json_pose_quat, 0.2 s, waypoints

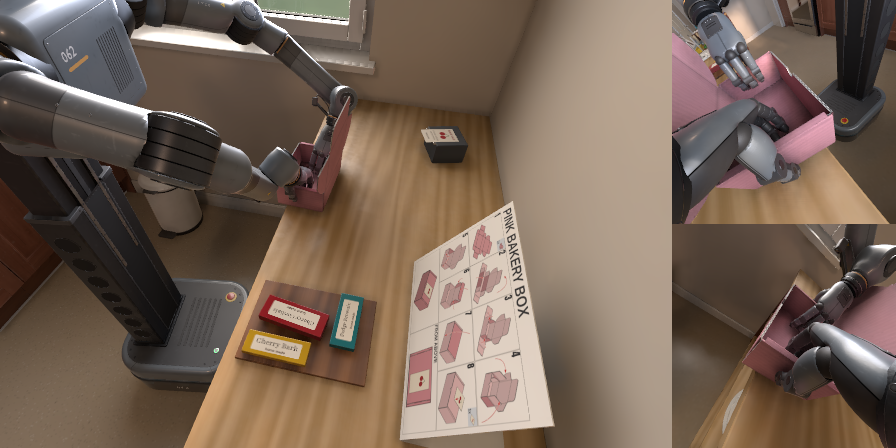R 460 97 894, 1 0 -100, 26 97 0, 5, tips 17 40 121, 25 60 123, 6 62 122, -14 63 120. L 514 283 873, -14 14 -98, 26 96 10, 49, tips 17 -14 124, 27 -84 125, 6 -74 124, -15 -77 120. Base. Camera 587 -649 1605, 0 67 -74, 100 4 3
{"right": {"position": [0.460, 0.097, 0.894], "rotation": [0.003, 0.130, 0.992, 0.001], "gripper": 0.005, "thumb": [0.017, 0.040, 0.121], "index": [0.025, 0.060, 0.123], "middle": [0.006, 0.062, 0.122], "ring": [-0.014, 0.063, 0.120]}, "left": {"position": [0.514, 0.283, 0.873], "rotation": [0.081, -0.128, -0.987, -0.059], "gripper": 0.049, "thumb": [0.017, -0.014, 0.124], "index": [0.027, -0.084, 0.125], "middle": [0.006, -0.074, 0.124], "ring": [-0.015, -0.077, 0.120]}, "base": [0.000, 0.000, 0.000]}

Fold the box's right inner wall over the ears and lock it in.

{"right": {"position": [0.463, 0.101, 0.895], "rotation": [0.002, 0.129, 0.992, 0.001], "gripper": 0.000, "thumb": [0.018, 0.050, 0.119], "index": [0.025, 0.056, 0.122], "middle": [0.006, 0.061, 0.122], "ring": [-0.014, 0.061, 0.119]}, "left": {"position": [0.512, 0.288, 0.859], "rotation": [0.091, -0.124, -0.985, -0.078], "gripper": 0.047, "thumb": [0.016, -0.016, 0.124], "index": [0.027, -0.085, 0.125], "middle": [0.006, -0.075, 0.124], "ring": [-0.015, -0.075, 0.121]}}
